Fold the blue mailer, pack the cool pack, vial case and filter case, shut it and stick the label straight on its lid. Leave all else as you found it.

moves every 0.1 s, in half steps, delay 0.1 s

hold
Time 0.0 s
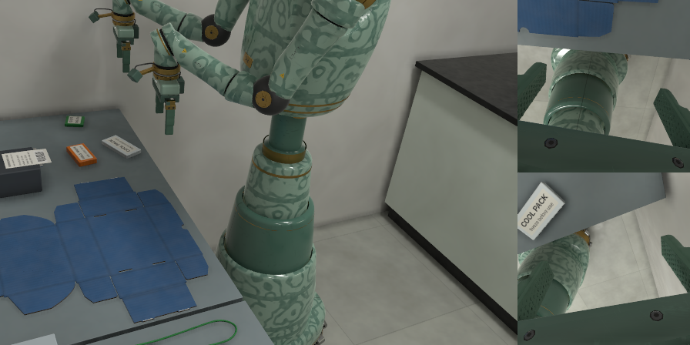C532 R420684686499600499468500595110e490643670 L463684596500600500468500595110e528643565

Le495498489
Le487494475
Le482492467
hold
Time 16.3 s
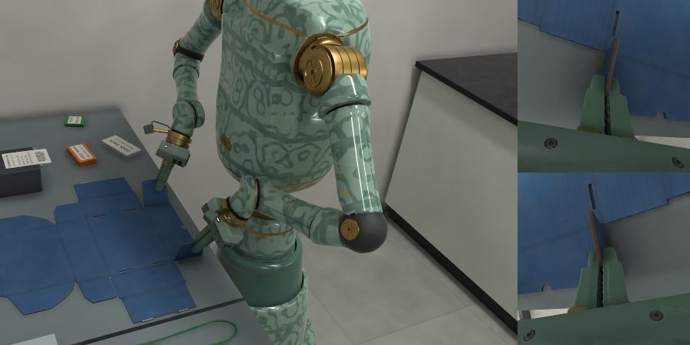C532 R461728583480584449462541583002e465661681 L491728525447584513455459580002e569660469

R474492505496516432500 L486492478555486462500
R474496505494524433500 L488494477556476463500e462454462
R474498505494532435500 L488496477553468465500
R474502506498540438500 L488500477549462462500
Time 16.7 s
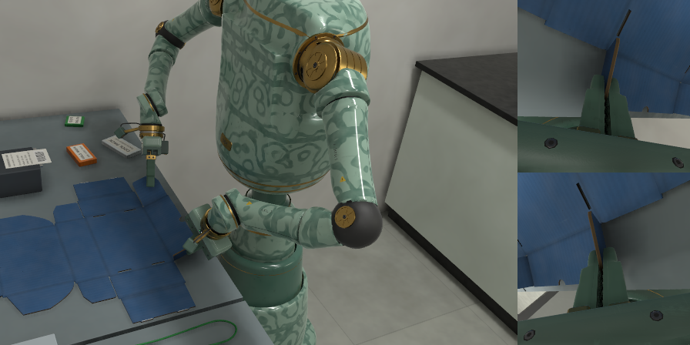C532 R456726583519580443499558581003e454653681 L488727520465580548435442549002e563650460

R477504507503544440500 L491502478545458462500
R482506508506546443500 L493506479542454461500
R486508508509548444500 L497508482539452460500
R490510506512548447500 L498508486534450457500
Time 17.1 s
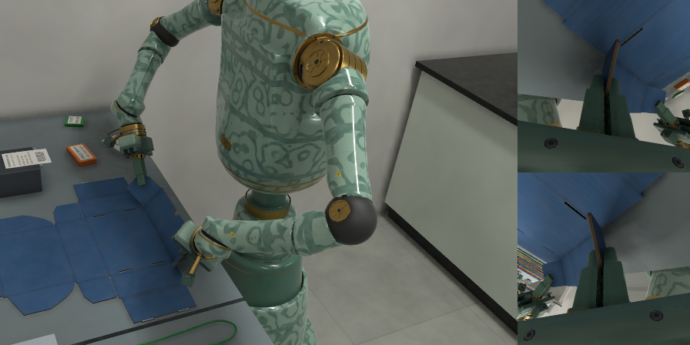C532 R452727584533570436539551576003e454653680 L486727517468570564415449514002e561650460

R490510508516548450500 L500508489529452455500
R494508507520548450500 L501508491526452454500
R496506506525548451500 L499506492524452453500
R497506503527546452500 L500504494520454450500
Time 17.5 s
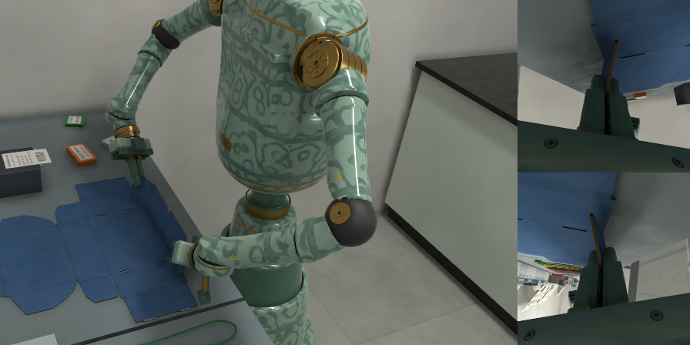C532 R451728585536563431577522560002e454654679 L486728515465563570406478473002e562651460

R496504502529542451500 L498504494519458447500
R494504500533536449500 L496502495520464444500
R490502498534532447500 L491502495521468441500
R490502496536530446500 L489500494518470440500
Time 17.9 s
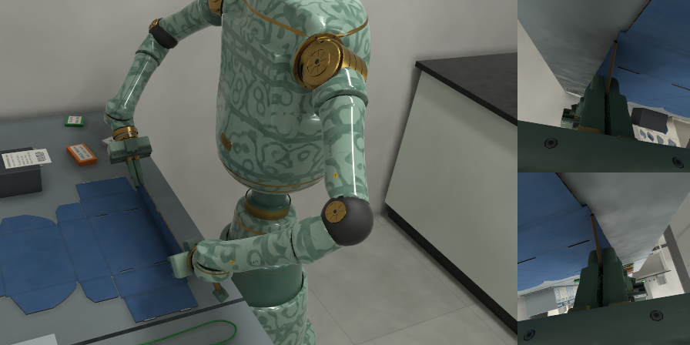C532 R450728585540562433591481536002e450653676 L485728515469563572417519448002e557650459

R489502494537530448500 L489500494518472438500
R486502493539528449500e464492461 L487502495518472438500
R486502493541528448500e464492455 L485502495517474437500
R485504491544526449500 L482504494514474436500
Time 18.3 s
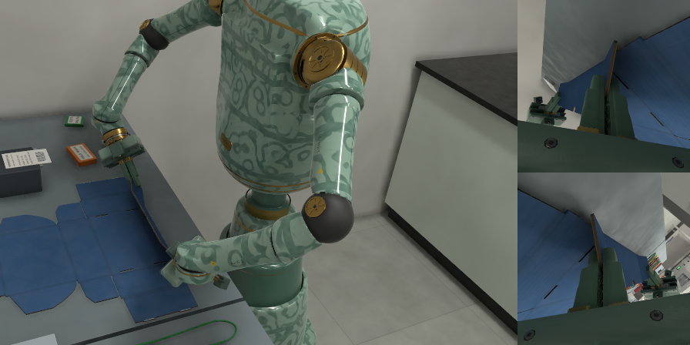C532 R448728583552563442581442509002e443652668 L483729514483563576446558439002e546650459

R485504491538524456500 L483504496509478444500
R495502498509508490500 L495502498502492488500
R505500507477492527500 L509498501493508535500
R514500512461482547500 L519498505488518559500
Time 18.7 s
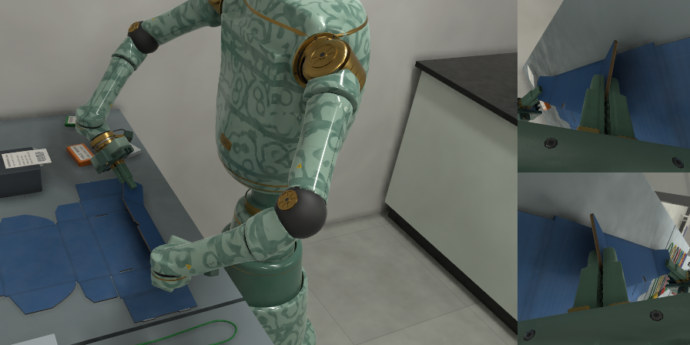C532 R446728582557562446572431496002e442651665 L481729513490563577461569439002e543650460

R516500513461476551500 L521498504485524563500
R514500512466472553500 L519500503481528562500
R512502512469470554500 L517500504477530559500
R511502511471468555500 L517502504473532559500
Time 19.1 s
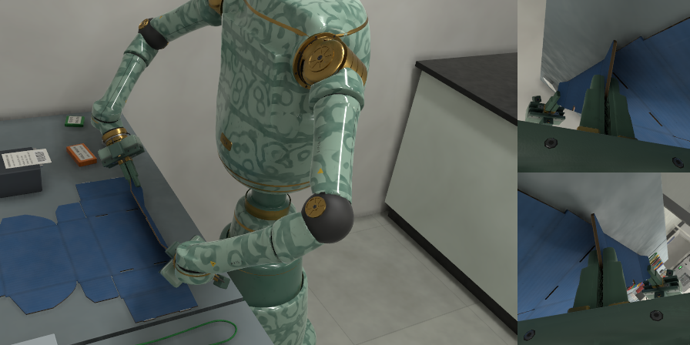C532 R449728584545564438589459522002e448652674 L484728514475564573430541441002e555650459

R510502509476464556500 L514502503471536555500
R504502505484458550500 L506500500471542545500
R498502501494452542500 L498500496470548532500e480490493
R491500495502444536500 L490500496470556521500
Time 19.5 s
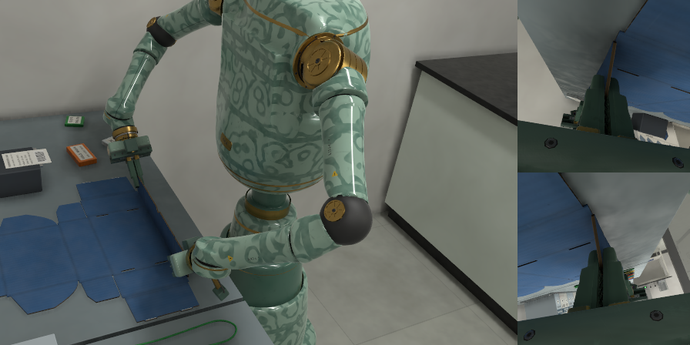C532 R450728585538567436587498550002e450652677 L486728515471567569409502459002e557650459

R487500490509440531500 L483500496469560513500
R485498485513436527500 L480500500471562508500
R485498480516436524500 L477500501471564503500
R488498477516436522500 L476498504473564503500
